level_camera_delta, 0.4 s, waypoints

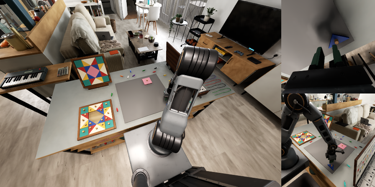R 230 662 425, -1 100 0, 99 1 -15, 26. Base. Camera 736, 0 81 59, 100 0 0

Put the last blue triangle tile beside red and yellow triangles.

R529522501500503499500 B500500500
